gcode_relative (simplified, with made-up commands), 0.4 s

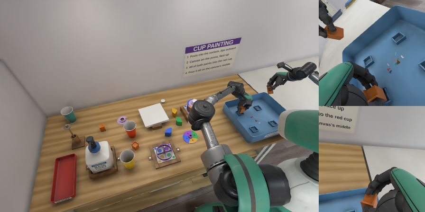R 651 -234 176, 2 27 -96, 94 -34 -7, 22, tips 14 28 125, 23 62 125, 6 66 126, -10 42 58, -22 41 52. L 598 -83 57, 1 0 -100, -26 97 0, 24, tips 15 -27 124, 24 -65 125, 6 -65 125, -10 -43 56, -22 -42 51. Base. Camera -107 438 848, 69 -1 -72, -4 -100 -3

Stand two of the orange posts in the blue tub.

T1 G91 G1 X0.0 Y0.0 Z0.0 A0.0 B0.0 C0.0 S6.5
T1 M100 (thumb) 0.5 2.2 -0.9
T1 M100 (index) 0.0 -1.6 -0.1
T1 M100 (middle) 0.0 -1.2 -0.2
T1 M100 (ring) 0.1 0.0 0.0
T1 M100 (little) 0.7 -0.3 -0.3
T2 G91 G1 X0.1 Y-2.3 Z-2.8 A0.0 B0.0 C0.0 S8.8
